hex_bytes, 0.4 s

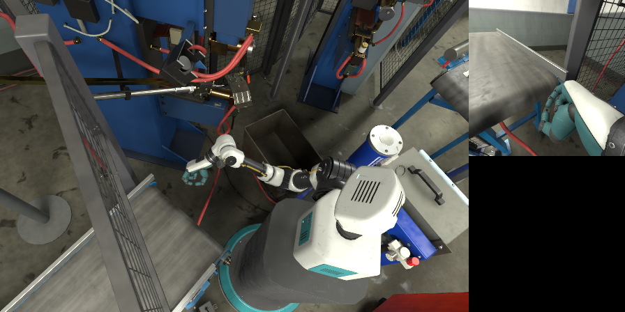R -59 1176 427, -10 82 -57, -99 -9 5, 3, tips 18 33 106, 18 58 108, 6 44 67, -10 42 60, -21 40 54. Camera 2114, 9 90 43, 100 -9 0

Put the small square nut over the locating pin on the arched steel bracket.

57172263A5FA7B6AE7FFC800800800800800800800800800800800800800800800
